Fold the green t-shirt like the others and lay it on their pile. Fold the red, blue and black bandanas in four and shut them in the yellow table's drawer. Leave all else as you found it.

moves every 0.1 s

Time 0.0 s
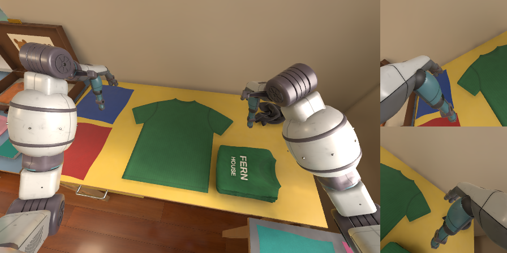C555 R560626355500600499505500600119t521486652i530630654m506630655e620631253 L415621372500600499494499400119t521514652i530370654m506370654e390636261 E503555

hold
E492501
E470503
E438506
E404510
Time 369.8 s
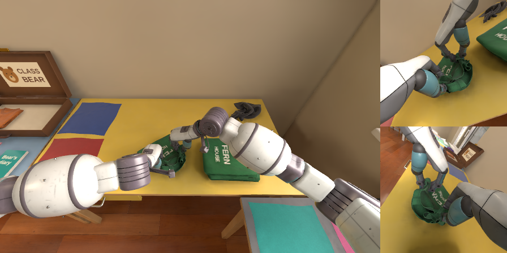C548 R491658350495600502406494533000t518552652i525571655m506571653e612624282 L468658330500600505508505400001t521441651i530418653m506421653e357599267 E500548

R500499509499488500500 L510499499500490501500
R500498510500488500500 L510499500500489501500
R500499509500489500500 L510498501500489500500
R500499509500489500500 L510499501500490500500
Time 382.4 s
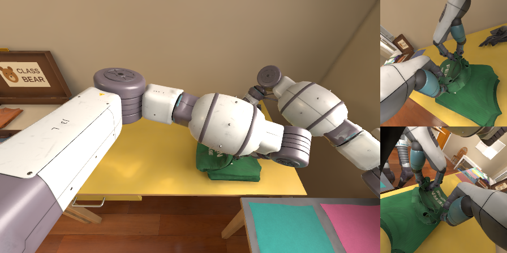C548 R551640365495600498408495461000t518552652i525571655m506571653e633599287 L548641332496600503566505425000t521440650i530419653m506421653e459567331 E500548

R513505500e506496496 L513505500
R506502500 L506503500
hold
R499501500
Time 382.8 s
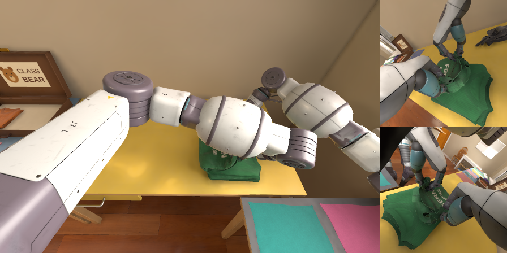C548 R555641365495600498408495461000t518552652i525571655m506571653e634598285 L552642333496600503566505425000t521440650i530419653m506421653e462568330 E500548

hold
hold
hold
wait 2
R504501497 L504501497
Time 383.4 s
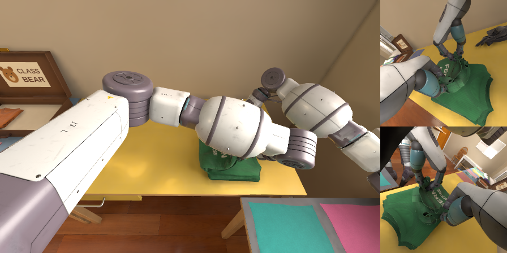C548 R555642365495600498408495461000t518552652i525571655m506571653e634598285 L552642333496600504566505425000t521440650i530419653m506421653e462568330 E500548

R509503494 L509503494
R512505493 L512505492
R512506494 L512506493
R511508496 L511508495
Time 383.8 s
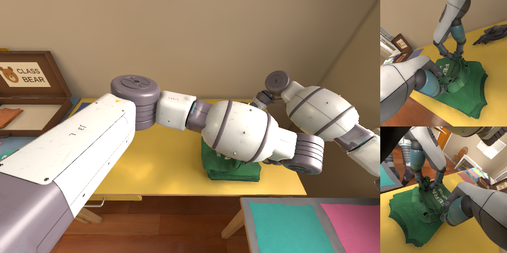C548 R559644362495600498408495461000t518552652i525571655m506571653e637598282 L556644330496600504566505425000t521440650i530419653m506421653e466570329 E500548

R510509497 L510508497
R510510499 L510509498
R509510499 L510509498
R509511500 L509511499e507513495
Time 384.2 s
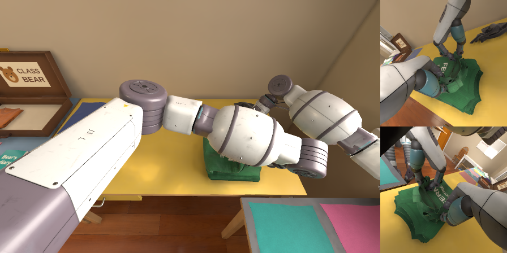C548 R563648361495600498408495461000t518552652i525571655m506571653e638599280 L560648329496600504566505425000t521440650i530419653m506421653e471573328 E500548

R508511500 L507510499e505514495
R506509500 L505508500
R503506500 L504506500
R502503500
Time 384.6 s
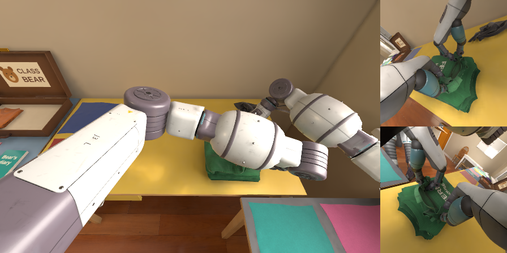C548 R565651361495600498408495461000t518552652i525571655m506571653e639599279 L562651329496600504566505425000t521440650i530419653m506421653e472577326 E500548

hold
hold
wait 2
R502500500 L504500500
R504501500 L507501501
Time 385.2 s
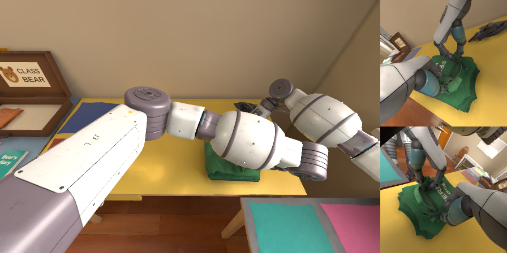C548 R565651361495600498408495461000t518552652i525571655m506571653e639599279 L563651329496600504566505425000t521440650i530419653m506421653e473577326 E500548

R505502499 L509502501
R505504499 L508504501e506508496
R503505499 L505506500e503511496
R501507500 L502508500e501512496
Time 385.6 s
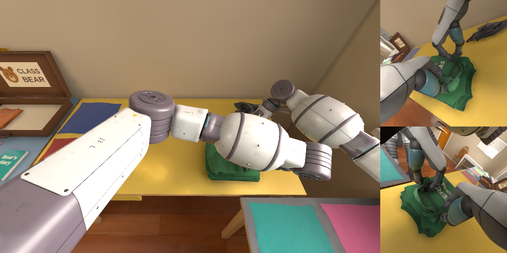C548 R567652361495600498408495461000t518552652i525571655m506571653e639600278 L565652330496600504566505425000t521440650i530419653m506421653e475580325 E500548

R500507500 L500508500
R500506500 L500506500
L501506500
hold
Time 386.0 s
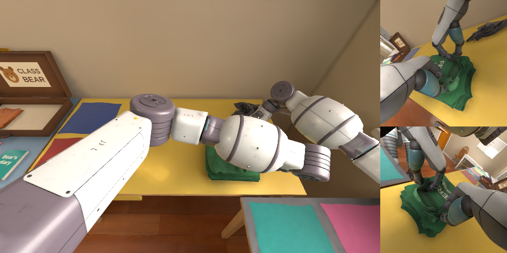C548 R567653361495600498408495461000t518552652i525571655m506571652e640600278 L566654330496600504566506425000t521440650i530419653m506421653e476581325 E500548

hold
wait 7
R502505501t507526488i504478491m500495498 Lt504481491i500515496m501506498
R503505501t505506496i504493496m500505500 L502505499t502503499i500504499m500498500
R504505501t503483500i503512499m500515501 L502505498t501527503i500492501m500488501
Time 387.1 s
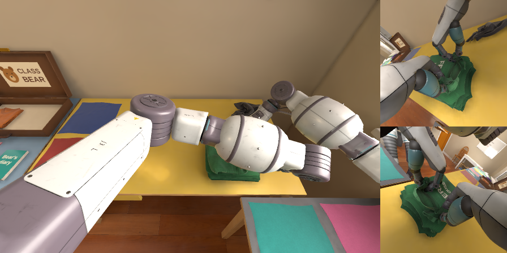C548 R567653362495600499408495461000t520551652i529571655m506572652e640600278 L566654330496600505566506425001t521442651i530419653m506421653e476581325 E500548

R504505501t502475501i501518500m500518502 L503505498t501531502i500487501m500485501
R505504502t501473502i501520501m500516502 L502505498t500535502i500486502m500485502
R503504501t500486501i501517501m500511502 L501505499t499520500i500487501m500488502
R502504501t500497500i501513500m500508501 L500504500t499508500i500489501m500490502
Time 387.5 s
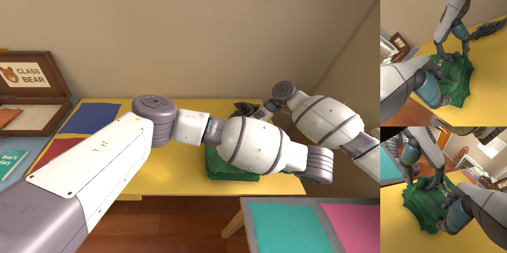C548 R569653362495600498408495461044t521525653i530589654m506590654e639600278 L567654329496600504566506425050t522479653i529409654m506408653e476582324 E500548

R501504501i501509500m500506501 L500505500t499500500i500490501
R502504502 Lt500498500i501492500m500493501
R502504501i501503501m500503501 L500505500i501494500m500495501
R502504501 L499505500
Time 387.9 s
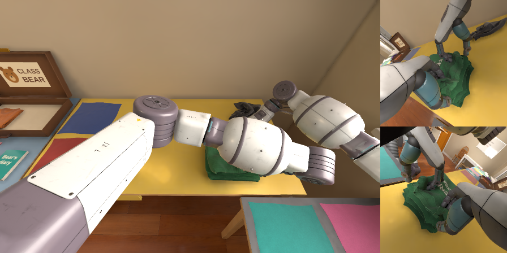C548 R570654363495600498408495461048t522526653i530595654m506593654e639600278 L568654328496600505566506425055t521478653i530403654m506403654e477582324 E500548

R502504501i500500501m500501501 L500505500i500496501m500497502e500499501
R502504502i500499501m500500501 L500505500i500497501m500498502e500498501
R503504502i500498500m500498501 L500505500i500498501m500499502
R504504502i500497500 L500505500i500499500
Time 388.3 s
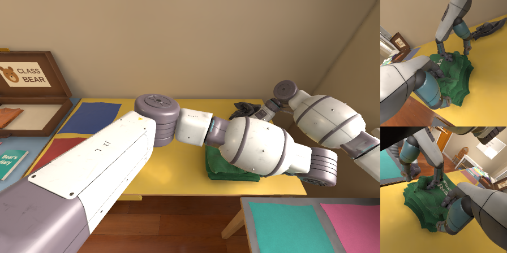C548 R571653363495600498408494461048t522526653i530595655m506594655e640600278 L568654327496600505566506425056t521478653i530402655m506402655e479581324 E500548

R504505502i500495500m499496500 L500505500i500500501m500501501
Ri500495500m499495500 Li500501500
Ri500494500m500495500 L500506500i500502500m500502500
Ri500494500m500495500 Li500502500m500503500
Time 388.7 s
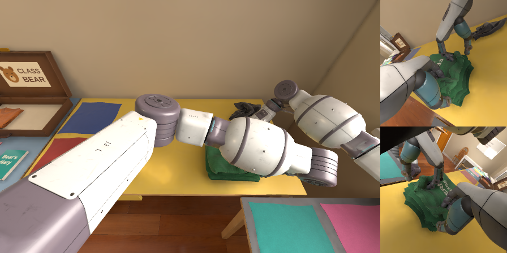C548 R571653363494600498408494461046t522526653i530593655m506592655e640600278 L568654327496600505566507425055t521478653i530403655m506403655e479581324 E500548

Ri500494499 Li500503500
Ri500494499m500496499 Li500503500m499503500
Rm500496499 Li500504500m499504500
hold
L501505499m500504500
Ri500496499 Li500504499m500504500
Li500505499
hold
Ri499497500
Rm500498499 Li500504500m500504500
hold
Rm500499499 Li500504500
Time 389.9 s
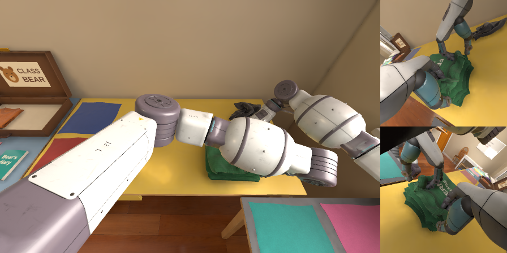C548 R572653363495600498408494461042t522526653i529589655m506589654e640599278 L568654327496600505566507425052t521478653i530406654m506406655e479581324 E500548

hold
Ri500498500m501500500 Li500505499
hold
Lm500503499
Rm500500501 Li500503500
hold
Ri500497499
hold
Lm501502500
hold
Li500503500
Ri501498500
Rm499501500 Lm500501501
hold
Ri500498500 Li499502500
R501498500 L500499500e497497502
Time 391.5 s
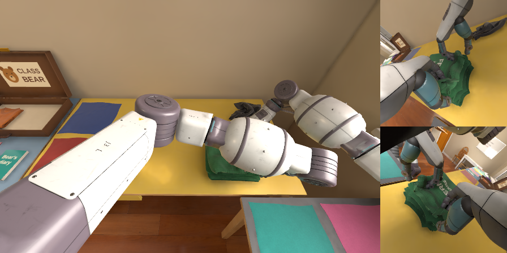C548 R572653363495600498408494461043t522526653i530590655m505590654e640599278 L568654327496600505566506425052t521478653i530406655m506406655e479581324 E500548

R500490500500500498500 L500491501498500498500e495491504
R500483500501500497500m500500501 L499484502497500498500e493487506
R498480500501500497500 L498480501497500498500i500501500m499500500e493485506
R498479499501500498500i500501500m501500500 L497480501498500498500i501499500m500499500e494486506
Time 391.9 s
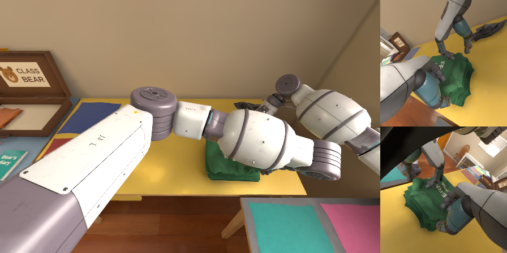C548 R571647363498600499408498461042t522526653i530588654m505590655e641597278 L567647327498600502566503425050t521478653i529408655m506407655e477577325 E500548

R498480499501500498500 L499480501498500498500i501498500e495486505
R499484499 L499485501e496489504
R500489500500500499500i499501500 L500489501i500499500m500499499e498492502
R500495500 L500495501499500500500e499496501
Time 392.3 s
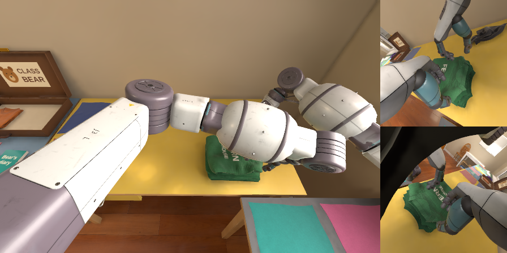C548 R571641363500600500408500461043t522526653i530589654m506590655e642595279 L567641328499600500566501425051t521478653i530406655m506406654e475572327 E500548

Lm500499500
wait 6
L500500500
hold
Rt500501500i500499500m500498500 Lt500498500i500502500m500502500
R498500499500500499500t500504500i500495500m500495500 L498500501500500499500t500495500i500505500m500505500
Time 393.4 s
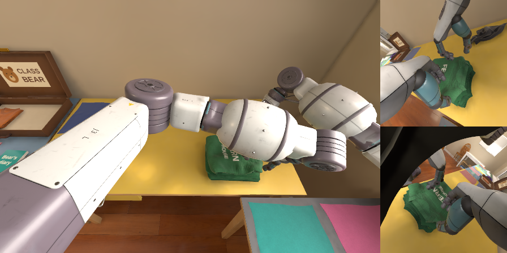C548 R571641363500600500408500461042t522527653i529589654m506589655e642594279 L567641328500600500566500425050t521477653i530407655m506407655e475572327 E500548

R495500499m500495500 L496500502499500499500i500505500m500505500
R493500499501500499500t500504500i500495500m500494500 L494500503t500496500i500505500m500505500
R493500500501500499500t499503500i500495500m500495500 L493500504499500499500t500497500i500505500m500505500
R494500499501500498500t499503500i500495500m500494500 L494501504499500499500t500497500i500505500m500505500
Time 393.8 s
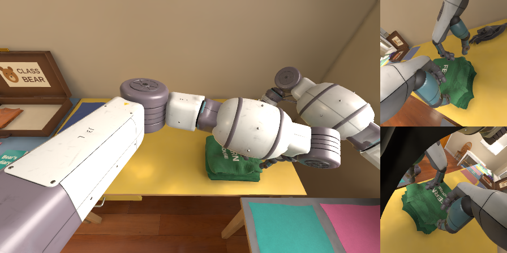C548 R568641363501600501408502461030t521531653i529582655m506582655e641595280 L565641329501600499566498425038t522472653i530414655m506413655e472572328 E500548

R494500499t500503500i501495500m500494500 L494501504499500499500t500497500i500505500m500505500
R493500499500500499500t500504500i501495500m500494500 L495500503t500496500i500505500m500505500
R493500500500500499500t500504500i500495500m500494500 L494500503499500499500t500496500i500505500m500505500
R493500500t500504500i500495500m500494500 L495500503t500496500i500505500m500505500
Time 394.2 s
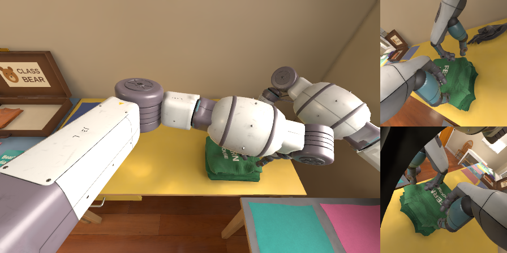C548 R566640362503600501408504461019t521536653i530576655m506574655e640595281 L563641330502600497566496425028t522468653i530421655m506420655e469572329 E500548

R494501499501500499500t500504500i500495500m500494500 L494501504499500499500t500496500i500505500m500505500
R494501499501500499500t500504500i500495500m500494500e500497502 L495500503499500499500t500496500i500505500m500505500
R494500499t500504500i500495500m500494499 L494500503t500496500i500505500m500505500
R493499499500500499500t500504500i500495500m500495499 L494500503499500499500t500496500i500505500m500505500
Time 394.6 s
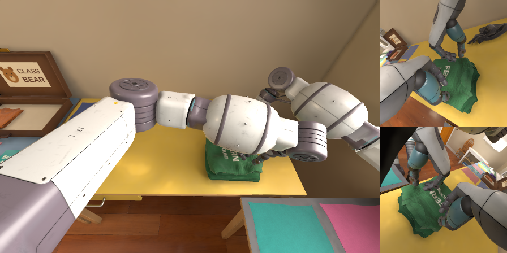C548 R563641362505600502408505461007t522540653i530569655m506566654e640594282 L561641331503600496566495425017t522463653i530427655m506426655e466572329 E500548

R493500499500500499500t500505500i500494500 L494500504t499495500i500506500m500505500
R493500500501500498500t500505500 L495500504499500499500t499495500i500506500m500505500
R494500500t500505500 L495500504499500499500t500495500i500506500m500505500e493496502
R494500499t500505500 L495500503498500499500t500495500i500505500m500506500e493492503
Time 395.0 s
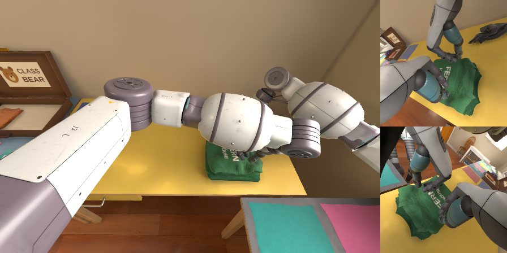C548 R561641362507600503408507461000t522546653i530564655m506564654e639595283 L559641333505600495566493425004t521457653i530434655m506432655e462572329 E500548

R494500499500500499500t500505500 L495500503t500495500e494489504
R495500500t500505500 L496500502t500495500e497487503
R497500500t500507498i500494498m500498500 L497500502t500495500e498487503
R499500500t502518493i499487495m500494498 Lt500495500e499491502
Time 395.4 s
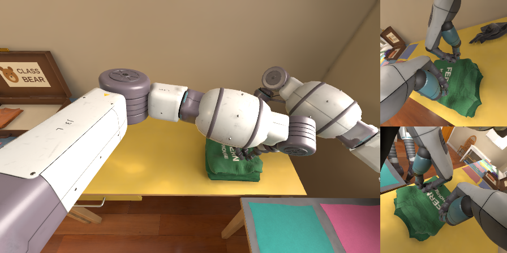C548 R559640362508600503408508461000t521550653i530564655m506563654e638595283 L557641334505600494565492425000t521452654i530436655m506436655e461567331 E500548

Rt501510496i499492497m500497499 Lt500496499i500503499m500501499
Rt501504499i499496499m499500500 Lt501488496i499508497m500504498
Rt500500499i500498499m500501500 Lt501495498i500504498m500501499
Rm500501500 Lt500498499i500502499
hold
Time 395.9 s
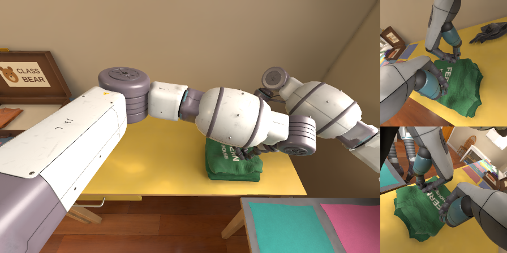C548 R559640362508600503408508461000t521549652i530564655m506563654e638595283 L557641334505600494565492425000t521450653i530435655m506437654e461566331 E500548

R503492502500503502500t501500500i500501500m500503501 L494492500501502501500t501500500i500501500m500498501e497480504
R509478506499509505500t500492501i500509501m500511501 L483478501504505503500t500507500i500491501m499490501e492459507
R516472509498514507500t500484501i500517501m500514500 L472472503506509504500t500516501i500484501m499482501e481455507
R518480510498517505500t500483501i500519500m500514500 L465480502504511504500t500517500i500481499m500486499e469469505
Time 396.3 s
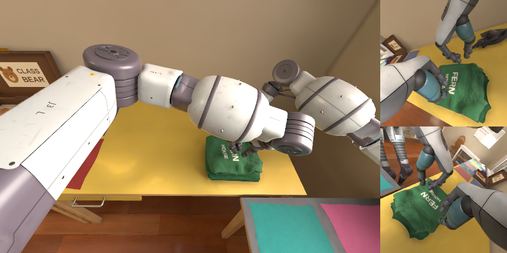C548 R563633364501600501404502474016t521539653i530576655m506575654e641593282 L549634335501600499559499419016t521461653i530424656m505424655e457554333 E500548

R518492510499518503500m500513500 L461491503502512502500t500512500m500487500e460481503
R519496511500519501500 L460495506501512501500e454483501
R521497512500519501500i500501500 L458496506500513500500e449484498
R523497511500519500500 L457496505499513500500m500499500e446484495
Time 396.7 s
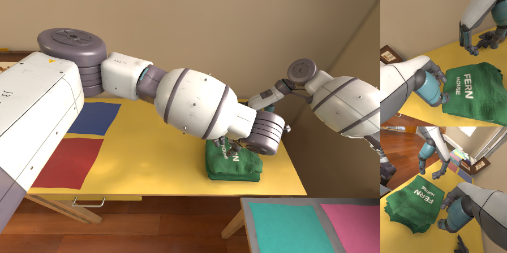C548 R571631368500600499400500500034t521531654i530585655m506585654e646591276 L533631336500600500544500410034t521469653i530415654m506415655e440546333 E500548

R523499511500518500500 L454498504499513500500e443486492
R523497512501518500500 L453497506500513500500e441484489
R521499512501518500500 L452499505500513500500e440485486
R521499512501519500500 L452499506500512500500e436494481
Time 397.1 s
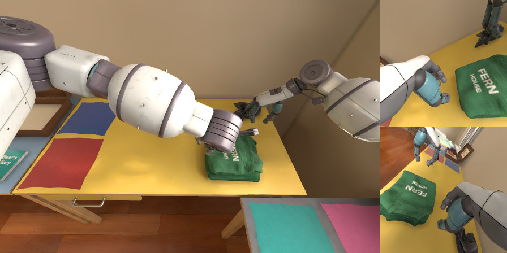C548 R580630373500600500403500525034t521531654i530585655m506585654e650588270 L514630338500600500526500404034t521469653i530415654m506415654e416540329 E500548

R519499512500519500500 L452499506500512500500
R517499513500519500500 L451499506500512500500
R514500513500518500500 L451500506500513500500e436491468
R512500514501518499500 L451500507500515500500e436489463
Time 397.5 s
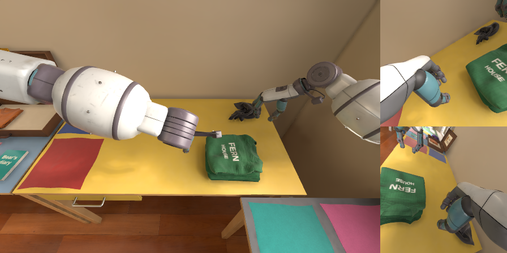C548 R586630379499600499413500549034t521531654i530585655m506585654e653587267 L494631341500600500509500400034t521469653i530415654m506415654e390539318 E500548

R511501514501519499500 L451500508500516500500e437489458
R510502514501519500500 L451502508499516499500e439493453
R509502514501518500500 L450501509500516499500e442493449
R508503515500518500500 L449503509500517499500e448494447
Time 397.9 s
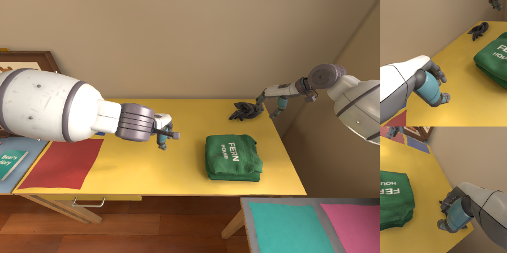C548 R590630385500600500429500570034t521531654i530585655m506585654e654586266 L474631344500600500485500401034t521469653i530415654m506415654e366535300 E500548

R507505515500518500500 L449504510500517500500e452494447
R507504516501518500500 L449504511500517500500e458499447
R506505516501518499500 L449504511500516500500e463505448
R505504517501518499500 L450504511500516499500e466511448
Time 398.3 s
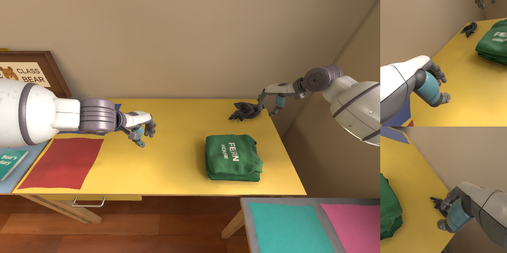C548 R593632391500600500449500586034t521531654i530585655m506585654e653587266 L453633348499600500462500407034t521469653i530415654m506415654e348534279 E500548

R503505514500516499500 L455505510500514499500e476511458
R502504511500511500500 L467504508500511500500e484508471
R501502507501506500500 L481501505500506500500
R501504502500503500500
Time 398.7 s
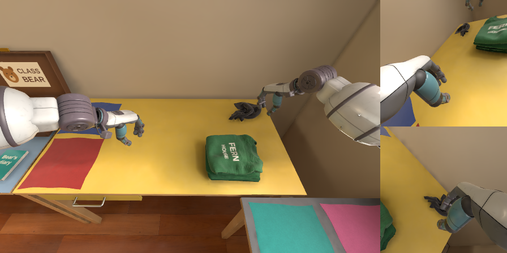C548 R594634395500600500462500592034t521531654i530585655m506585654e652589268 L442634350500600500451500413034t521469653i530415654m506415654e341538266 E500548

hold
hold
hold
B501500500
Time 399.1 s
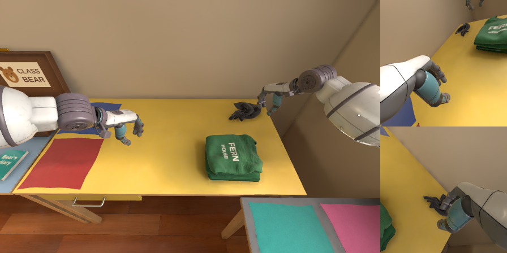C548 R594634395500600500462500593034t521531654i530585655m506585654e652589269 L442634351500600500451500413034t521469653i530415654m506415654e341538265 E500548

B509502500
B524504501
L499502503 B540507501
R499505506 B549508502
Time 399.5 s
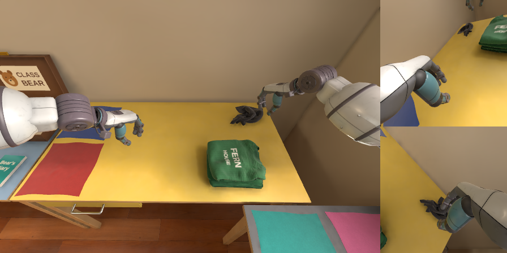C548 R594633396499600501462499593034t521531654i530585655m506585654e652589267 L441634351500600501451501413034t521469653i530415654m506415654e341538264 E500548

B547508501
B537506501
B519503500
hold
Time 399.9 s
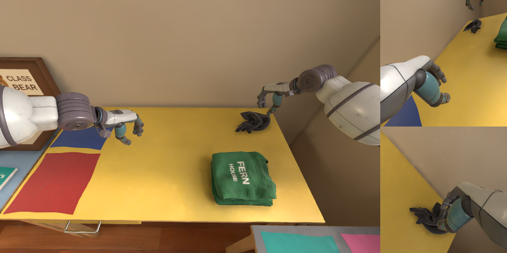C549 R594634394500600499462501593034t521531654i530585655m506585654e652589267 L442635350500600499451499413034t521469653i530415654m506415654e341537263 E500548

hold
hold
hold
hold
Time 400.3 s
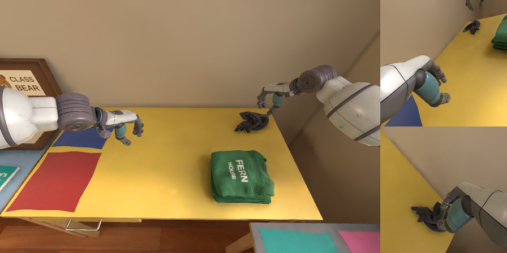C548 R594634395500600500462500593034t521531654i530585655m506585654e652589269 L441634351500600500451500413034t521469653i530415654m506415654e341538265 E500548

L500501502
hold
hold
hold
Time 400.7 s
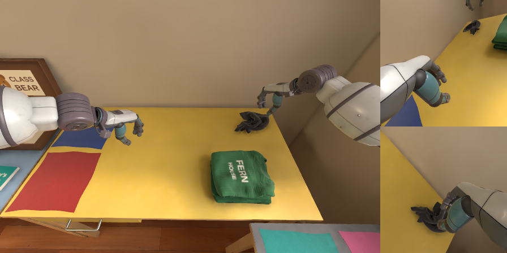C548 R594633395500600500462500593034t521531654i530585655m506585654e651589269 L442634351500600500451500413034t521469653i530415654m506415654e341538266 E500548

hold
R503501502500501500500t500501500i500499500m500499501 L519500510501502499500t500497500i500502500m500503500
R506500502501503500500 L539498519501503499500i500501500m500501500
R509501502501503500500m500499500 L552498524502504499500t501487497i500507498m500504498e529497550
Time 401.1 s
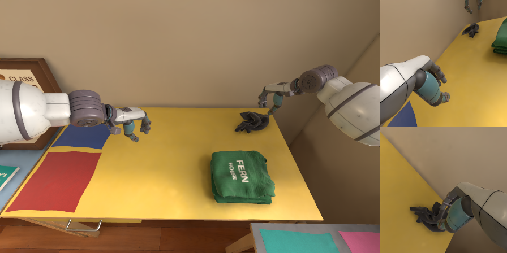C548 R596633396500600501464499593032t521531654i530584655m506585655e652589268 L452634356501600501448501414030t521466653i530416654m506417654e345538272 E500548

R509502503501503501500 L552498525502504499500t500499500i500502500m500501500e530497547
R508502503501503501500 L550499524502505499500t501495499i500503500m500502500e530500543
R507500503502504500500 L548498523502504498500t501488497i500507498m500505499e531501540
R507501503502503500500 L548500522502504498500t500502500i500499500m500499500e532504538
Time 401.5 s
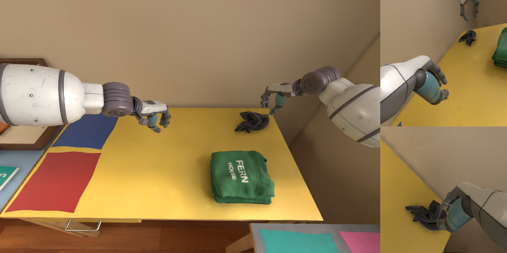C548 R599634397499600502469498595032t521531654i530584655m506584654e652589267 L471633365503600503444504418013t522455651i530423653m506421653e358537291 E500548

R508500504501503500500 L549499523503504498500t499508502i500496501m500498501e535503537
R509501504501503500500 L550499524503504498500e536504535
R508503504501504500500 L549500523503504498500e537504533
R508503504502504501500 L549500523503504498500
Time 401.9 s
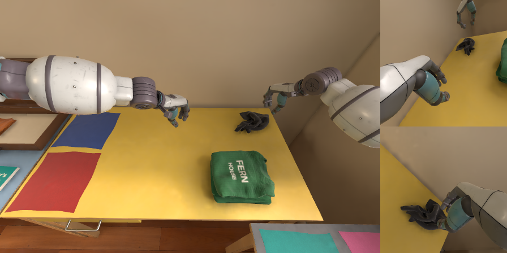C548 R602635398499600504473496596032t521532654i530584655m506584654e653589266 L491633375505600506439508421027t521466653i530418654m506418655e372538306 E500548

R508502504502503501500 L549500523503504498500
R508502505502503500500 L549500523502504498500e541506528
R508503505501504500500 L549501523502504498500e542505526
R508504505502505500500 L548501523503503498500e542506524
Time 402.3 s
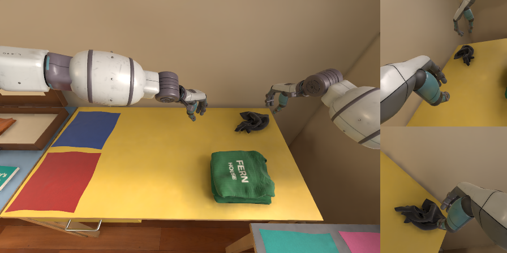C548 R605636401499600506478494597032t521532654i530584655m506584654e653590266 L512633385508599508435511425028t521466653i530418654m506418655e389540317 E500548

R509504505502505500500 L549503522503502498500
R508505505502505500500 L549503522503502498500
R509503506502505500500 L550503523502502498500e544510518
R509506506503505500500 L549505523502502498500e545509516
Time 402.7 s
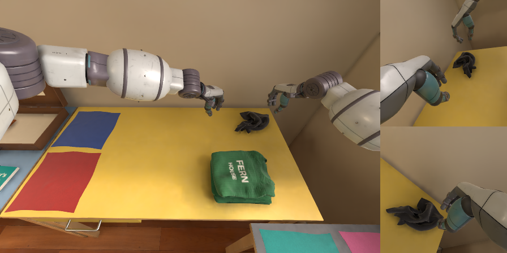C548 R609638403499600509485491599032t521532654i530584655m506584654e653591265 L532634394510599510433514427028t521466653i530418654m506418655e407543326 E500548

R509506507503505500500 L549506522503503498500e547510515
R509508508502505501500 L548508522503503498500e548513513
R508508508502505501500 L548509523503502498500e548513510
R508509509503506500500 L547510525503502498500
